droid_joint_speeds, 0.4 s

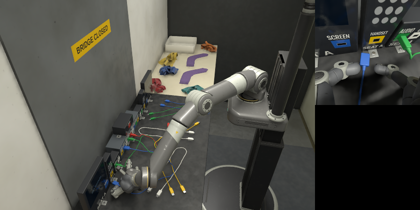R joints -50 82 13 49 124 -68 37, 660 522 11, 69 -23 -68, -22 -97 10, 28, tips 0 -27 158, 30 125 157, 0 24 160, -30 126 156. Torso joints 869. Camera 225 1206 1047, 24 -78 -58, -96 -27 -3

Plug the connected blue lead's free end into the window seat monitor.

[-0.01, 0.05, 0.02, -0.10, 0.02, -0.03, -0.05, 0.90, 0.000, 0.016, -0.001, 0.000, 0.000, 0.000, 0.000, -0.020, 0.000, 0.000, 0.000, 0.000, 0.000]
